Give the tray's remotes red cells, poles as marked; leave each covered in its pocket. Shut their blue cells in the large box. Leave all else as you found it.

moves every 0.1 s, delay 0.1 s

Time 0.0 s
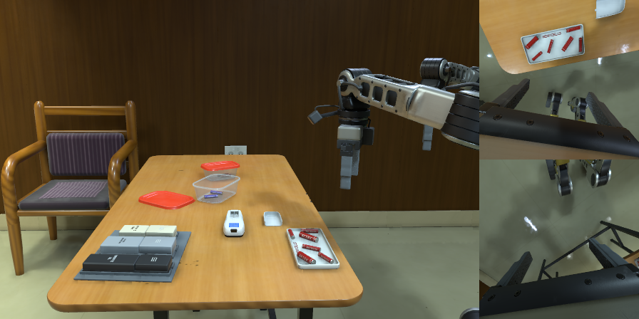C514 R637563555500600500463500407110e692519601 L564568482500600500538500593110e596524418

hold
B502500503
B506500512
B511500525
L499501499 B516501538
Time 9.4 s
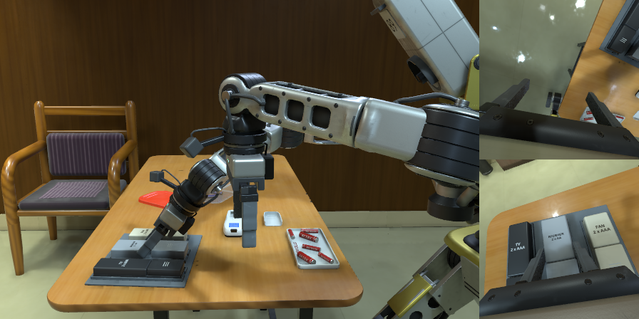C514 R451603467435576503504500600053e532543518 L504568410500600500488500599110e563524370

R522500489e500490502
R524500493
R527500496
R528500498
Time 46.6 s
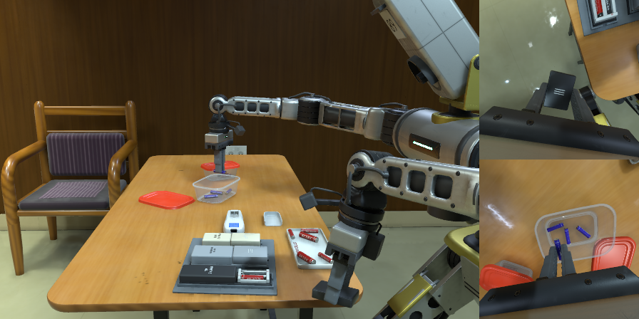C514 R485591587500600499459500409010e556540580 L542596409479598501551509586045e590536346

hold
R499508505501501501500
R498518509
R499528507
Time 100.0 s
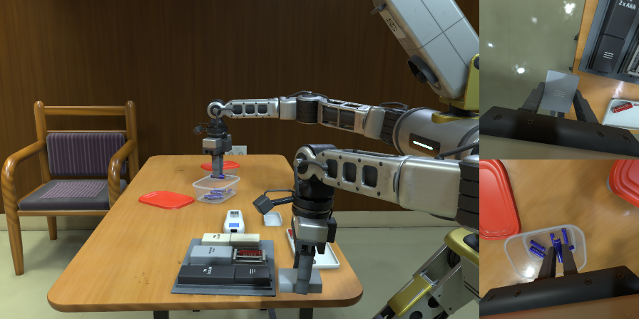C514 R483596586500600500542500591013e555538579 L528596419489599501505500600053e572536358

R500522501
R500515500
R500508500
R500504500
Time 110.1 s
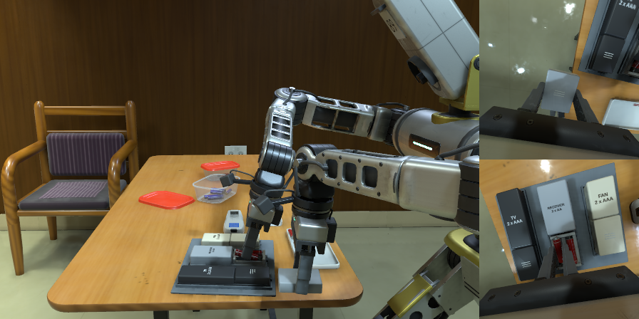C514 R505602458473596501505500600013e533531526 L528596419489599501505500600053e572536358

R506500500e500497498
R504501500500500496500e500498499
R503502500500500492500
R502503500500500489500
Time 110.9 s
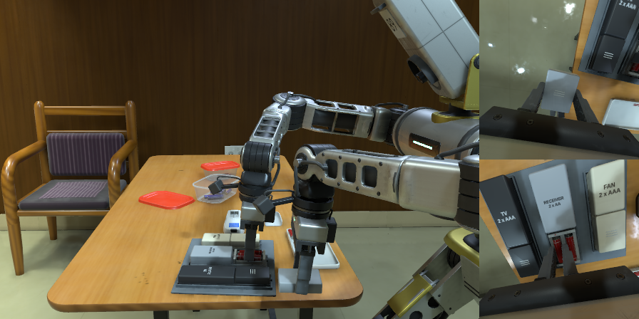C514 R507604458494600500505500600013e532534526 L528597419489599501505500600053e572535358

R501503500500500495500
R501503500
hold
hold
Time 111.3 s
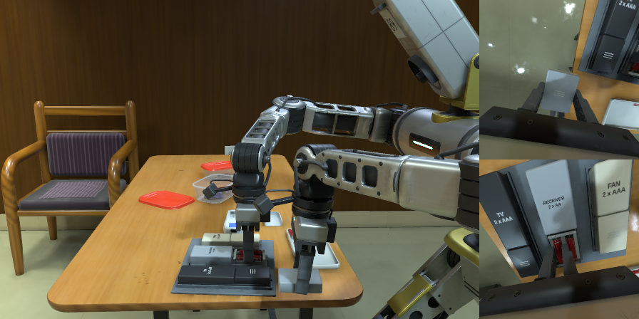C514 R507604458500600499505501600013e532536525 L528596419489599501505500600053e572535358

R501502500501500500510
R501501499501500500503
hold
hold
hold
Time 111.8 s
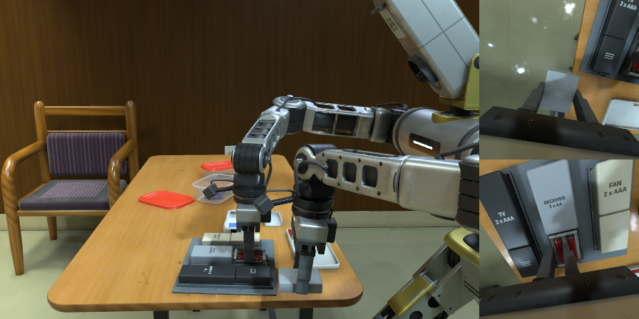C514 R507604458500600500505500600016e532536524 L528596419489599501505500600053e572535358

hold
hold
hold
hold
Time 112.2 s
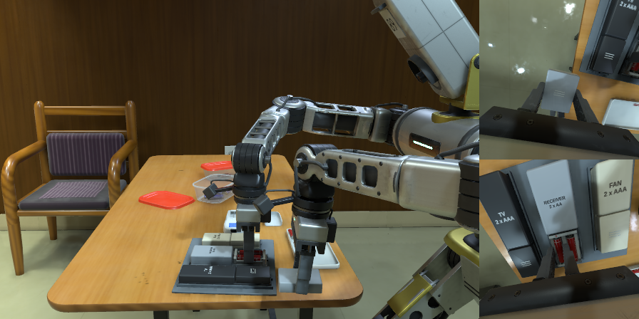C514 R507604458500600500505500600016e532536524 L528596419489599501505500600053e572535358

R500496499
R500491499
R500489499
R500492501
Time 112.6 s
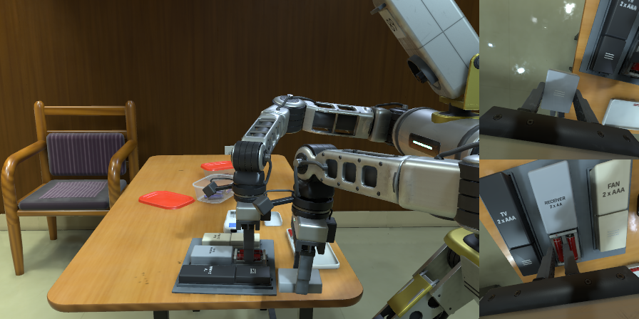C514 R507603457500600501505499600016e532535524 L528596419489599501505500600053e572535358

R500496507
R500500512
R500504509
R500506503
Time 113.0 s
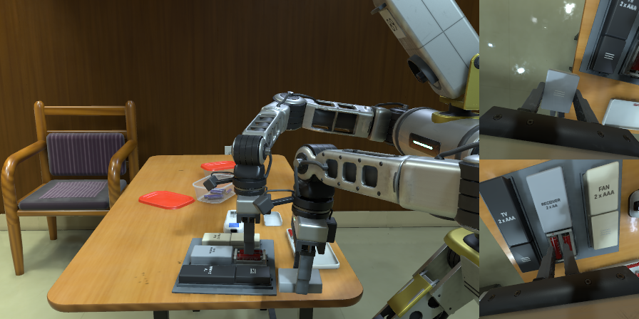C514 R507601460500600500505500600016e532534527 L528596419489599501505500600053e572535358

R500506500
R500505499
hold
hold
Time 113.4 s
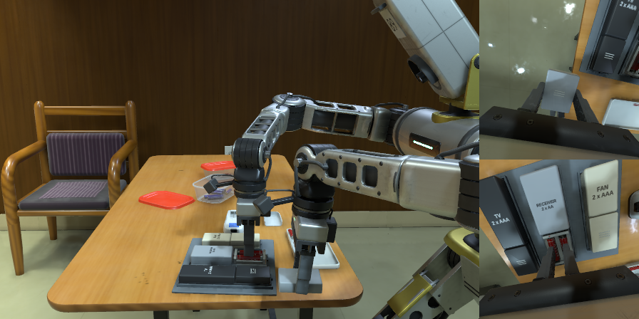C514 R507602461500600500505500600016e532535527 L528596419489599501505500600053e572535358

hold
hold
hold
R500495501 L493498511
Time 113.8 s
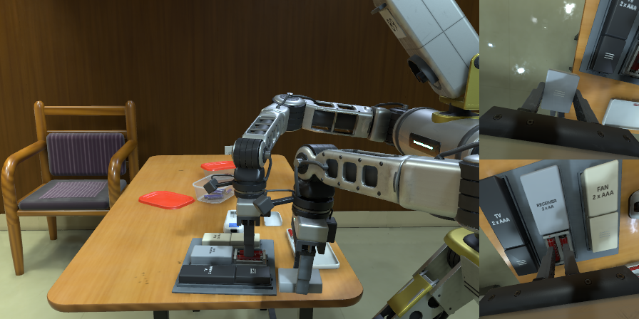C514 R507602461500600500505500600016e532535527 L528596419489599501505500600053e572535358

R499487502498500499500 L486496522
R492484509495501495500 L481498532
R485486518492502490500 L478501537
R477488528487503485500 L481504532
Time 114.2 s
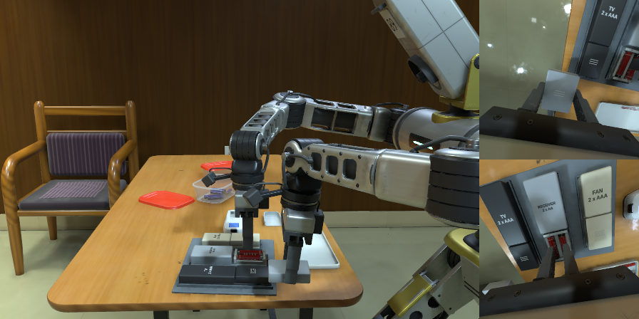C514 R506598462503600497506503600016e532534530 L523595427490599500505500600053e565535365

R473487534484503482500 L487504522
R472491534484503482500 L493502511e493498511
R473495532485503483500 L498501504
R479498526488502485500
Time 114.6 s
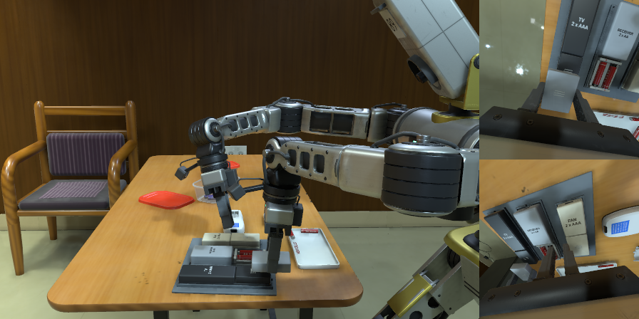C514 R493593478530591472515524596016e533542538 L517597438490599500505500600053e557535375

R485500519492501489500
R491500510496501495500
hold
R499500501500500500500
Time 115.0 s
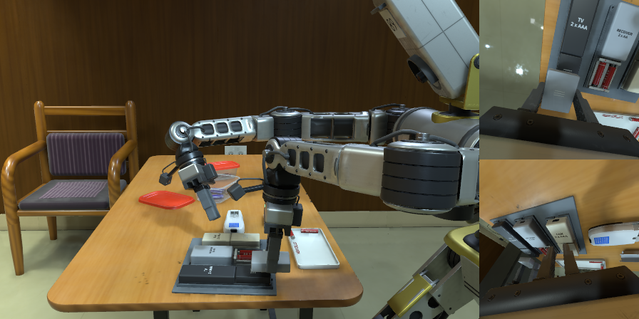C514 R487592485541583462520532593016e532545532 L517597438489599501505500600053e557535375

hold
hold
hold
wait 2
L500499499
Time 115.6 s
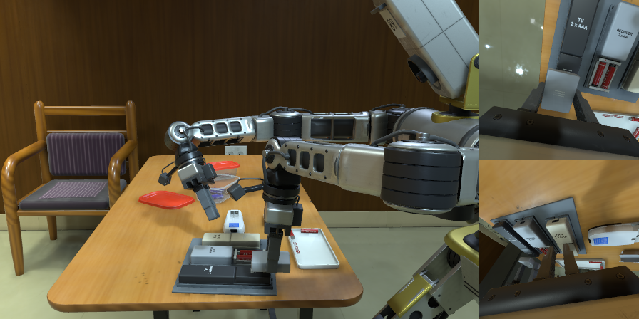C514 R487592485541583462520532592016e532545532 L517597438489599501505500600053e557535375

hold
hold
hold
L496501511
L492502521
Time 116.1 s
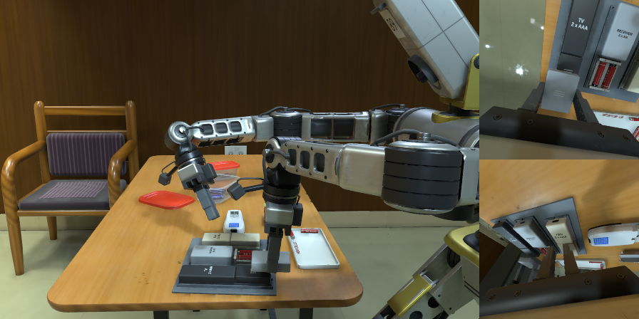C514 R487592485541583462520532593016e532545532 L517597438489599501505500600053e557535374

L490502527
L489502529
L488503531
L488503530
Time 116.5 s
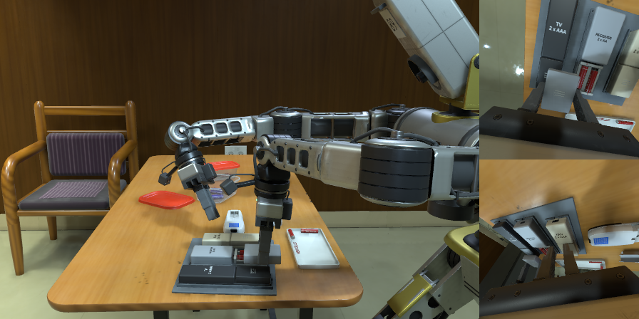C514 R487592485541583462520532593016e532545532 L513598449490599500505500600053e552536385

L490502526e492501525
L493502520e495499519
L496504511
L499507504
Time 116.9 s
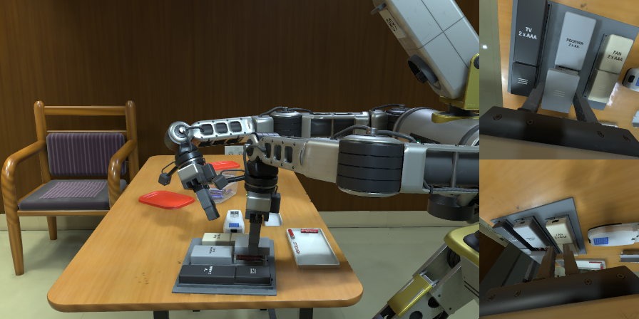C514 R487592485541583462520532593016e532545532 L508599460490599500505500600053e548537396

L500507500
L499504499
L498501499
L497501500
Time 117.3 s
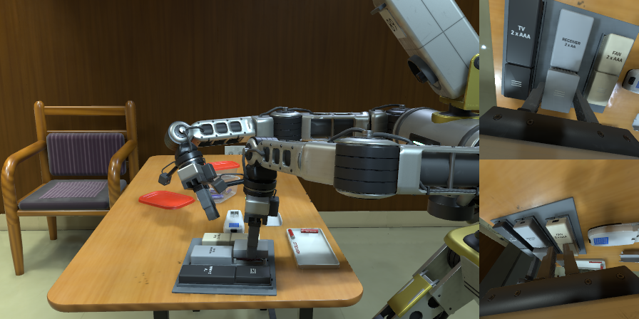C514 R487592485541583462520532593016e532545532 L508601461489599501505500600053e547538397

hold
L499503500
L500506500
L500508500
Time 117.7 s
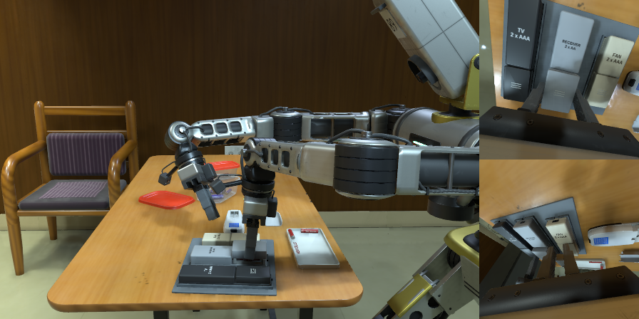C514 R487592485541583462520532593016e532545532 L507602461489599501505500600053e547539398

L500507500
L500504500
hold
hold
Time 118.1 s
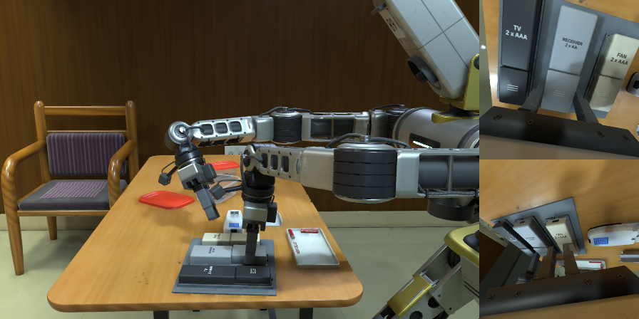C514 R487592485541583462520532593016e532545532 L507605461490599501505500600053e547540398

hold
L500503500
L500507500
L500510500
L500513499
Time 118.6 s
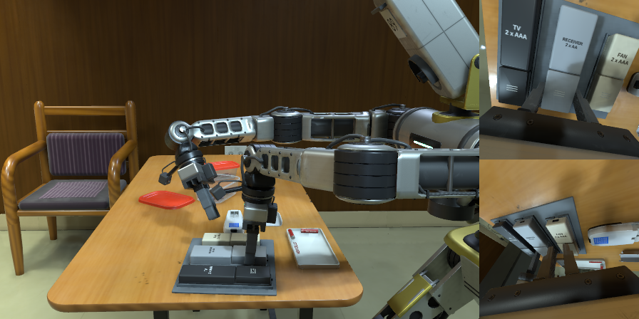C514 R487592485541583462520532593016e532545532 L507605461489599501505500600053e547540398

L500514499
L500512499
L500508499
L500504499
L500501499
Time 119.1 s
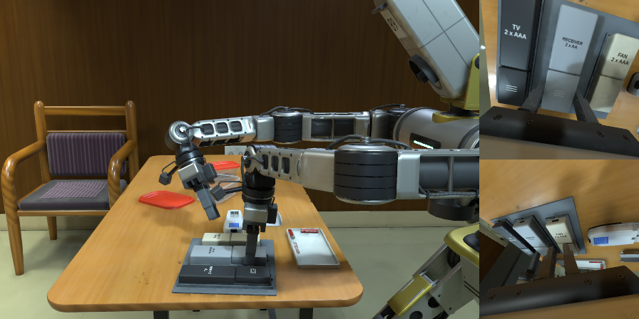C514 R487592485541583462520532592016e532545532 L507605461489599501505500600053e547541398

L500499499
L500498499
hold
L500500499
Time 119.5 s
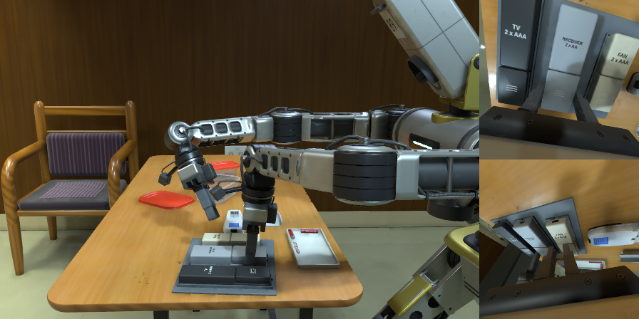C514 R487592485541583462520532592016e532545532 L507605461490599501505500600053e547541398

L500502499
hold
hold
L500501499500500500516
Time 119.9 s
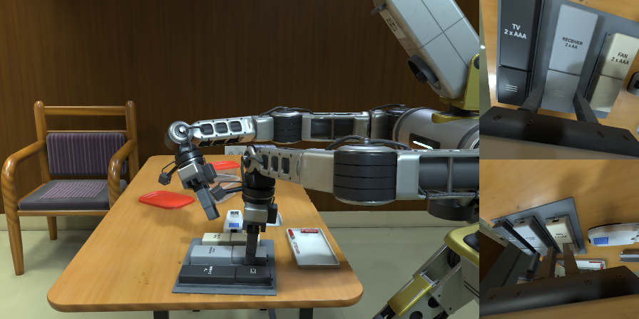C514 R487592485541583462520532592016e532545532 L507605461489599501505500600053e547541398

hold
hold
hold
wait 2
L500491501500500500492
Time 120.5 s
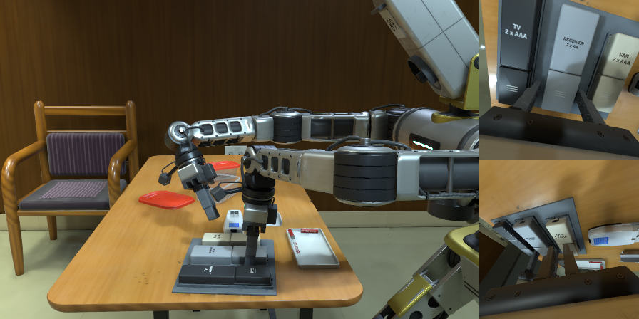C514 R487592485541583462520532593016e532545532 L507605461489599501505500600069e547541397

L500482502
L500482508e499487508
L500487517
L500489528
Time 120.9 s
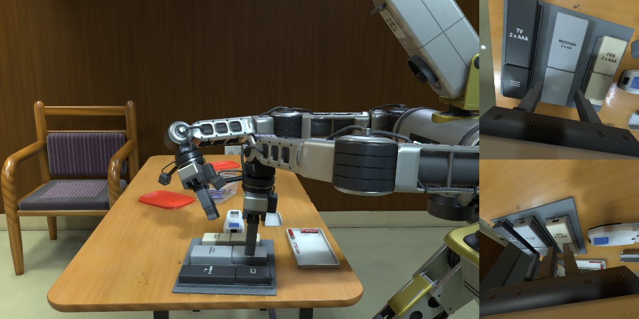C514 R487592485541583462520532593016e532545532 L507599463489599501505500600061e547538399

L500490535
L500494531
L500498522
L500500511
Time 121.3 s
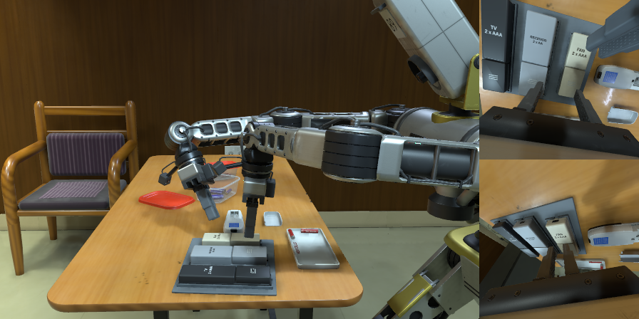C514 R487592485541583462520532593016e532545532 L507596477490599501505500600061e545536413

L500500504
L500500500500500500500
L500500500
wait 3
R503508497 L497506506
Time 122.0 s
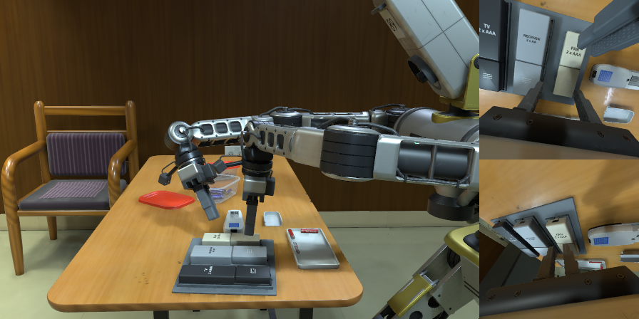C514 R487592485541583462520532593016e532545532 L507596478490599501505500600061e545536414

R506515494 L494513511
R505516496 L495517510
R503512498 L497517505500499500500
R501510498 L499515501
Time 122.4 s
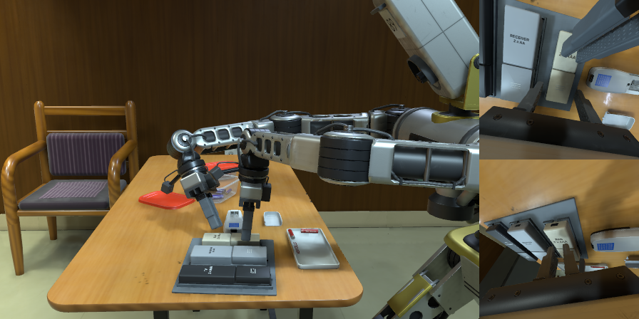C514 R489598483541583462520532593016e532547533 L505601482490599501505500600061e545540418

R500508499 L500511500
R500505500 L500505500
hold
hold
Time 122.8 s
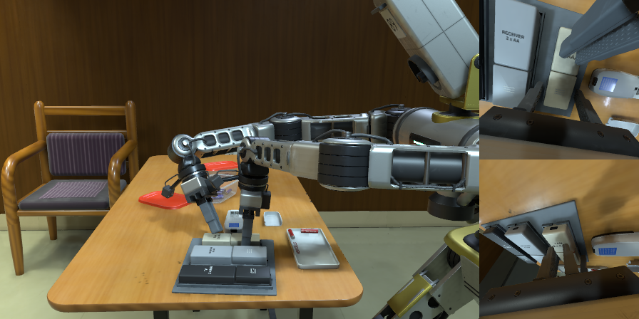C514 R489600483541583462520532592016e532549533 L505605482490599500504500600061e545542419

L500501500500500500460
L500500500500500500460
L500500500500500500460
L499500500500500500490
L499500500500500500490
L499500500500500500490
hold
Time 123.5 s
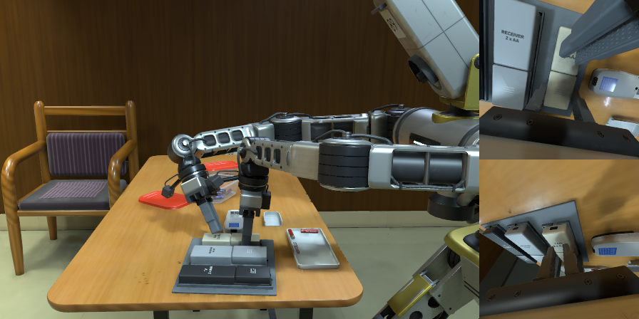C514 R489600483541583462520532592016e532549533 L505605482490599500504500600045e545542419

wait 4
R500504500 L499498500
R500506500 L499496500
L499493500
L500492500e500490501
L500492500e500492501
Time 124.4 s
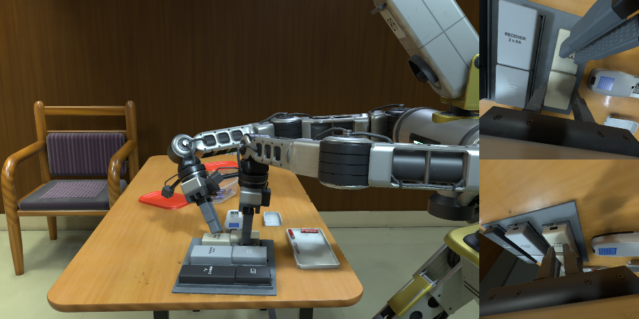C514 R489600483541583462520532592016e532549533 L505603482489599500504500600045e545542419

L500493501
L500497500
hold
hold
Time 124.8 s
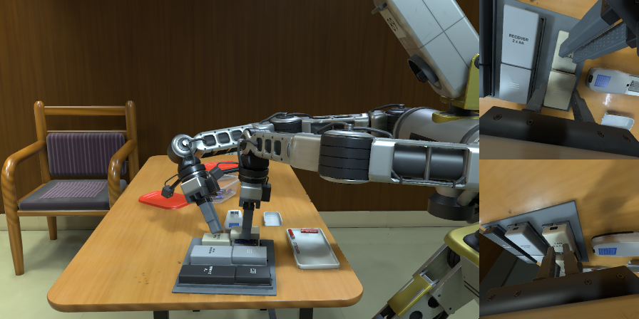C514 R489600483541583462520532592016e532549533 L505600482489599500504500600045e545539419

R501506500500500500497 L500492499
R501505500 L501485497
R501497499 L506486488
R502489498502499502500 L511491477
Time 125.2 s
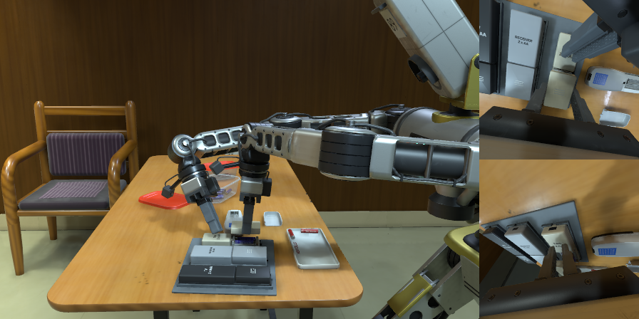C514 R489600483541583462520532592013e532549533 L506596481489599500504500600045e545538418

R508486492506498508500 L517493466
R515490486511498514500 L521493458e507490452
R520494481516497519500 L523497454e510491452
R524495477519496523500 L523500454
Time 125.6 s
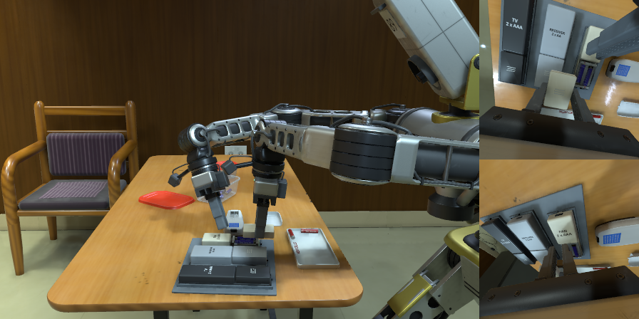C514 R494596479529592474514523596013e533543539 L514593465489599501504500600045e547534401

R522497478518496521500 L523503455
R518500483514497516500 L522506456
R511501490508498510500 L519508463
R504500496503499504500 L514507473
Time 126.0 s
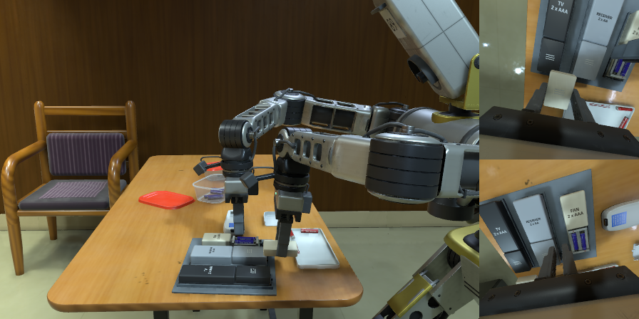C514 R502595470501600498505502600013e533533536 L523595446489599501504500600045e554534380

L508505484
hold
hold
hold
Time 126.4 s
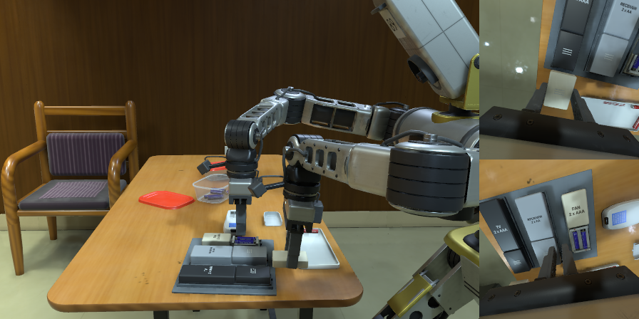C514 R503595470499600500504500600013e533532535 L526596440489599501504500600045e558535373

hold
R502507510
R503514520501499499500
R504515522
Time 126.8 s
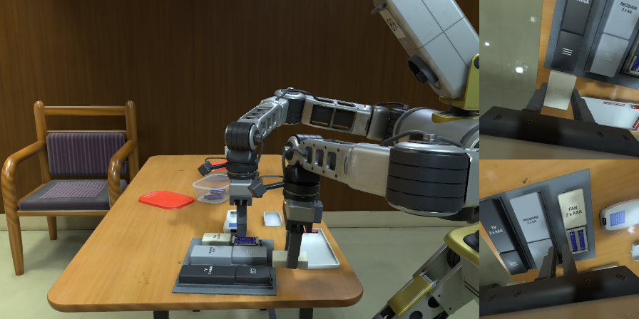C514 R503597473500600500504500600013e533532537 L526596440490599500504500600045e558535373

R503513518
R502512511
R501511503e500502501
R500509500
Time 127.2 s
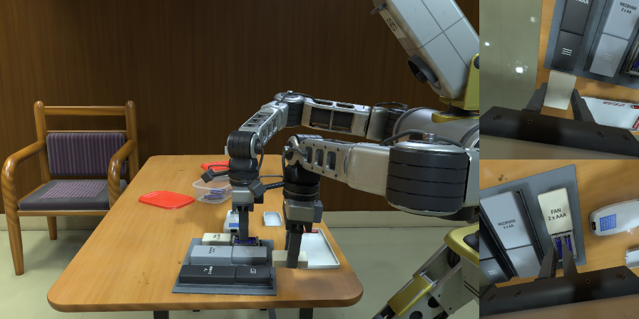C514 R504602479501600500503500600013e534535543 L526596440490599500504500600045e558535373

R499508500
R500506500
R500505500 L500500500
hold
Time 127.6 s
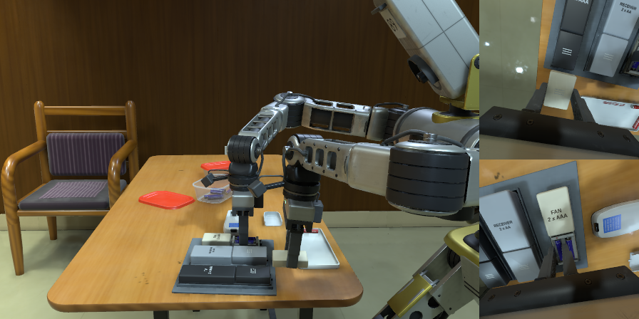C514 R504604479500600500503500600013e534535543 L526596440489599500504500600045e558535373

hold
hold
hold
R500504500500500500495
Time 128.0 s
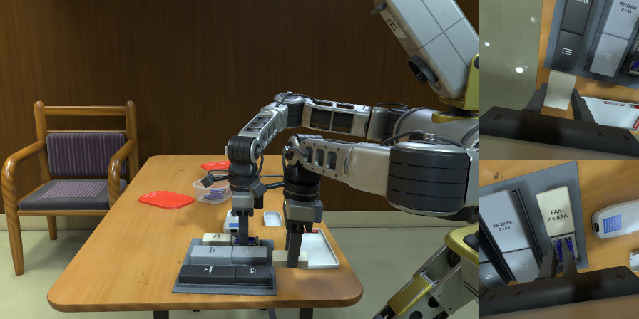C514 R504605479500600501503499600013e534535543 L527596440489599500504500600045e558535373

hold
hold
R500504500499500500497
hold
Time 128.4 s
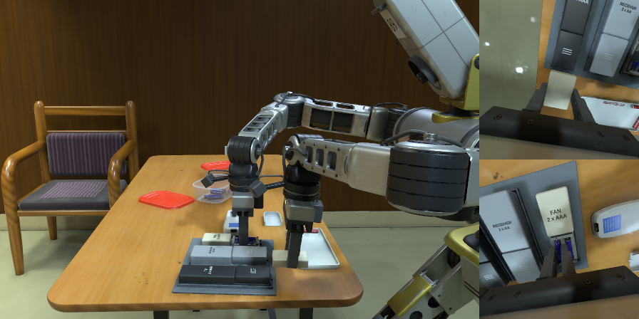C514 R504605479500600501504499600010e534535543 L527596440489599500504500600045e558535373

R500504500500500500497
hold
hold
hold
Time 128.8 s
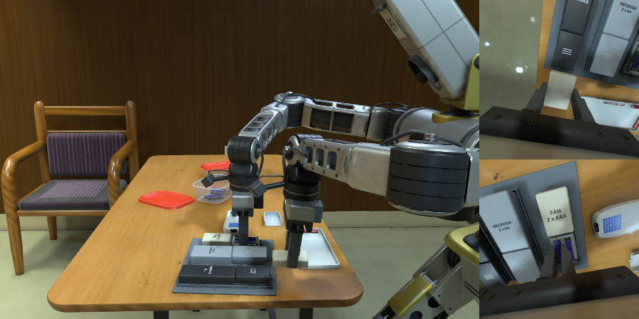C514 R504605479500600500504500600010e534536543 L527596440489599500504500600045e558535373

hold
hold
R501502500500499503500
R503501500500499506500
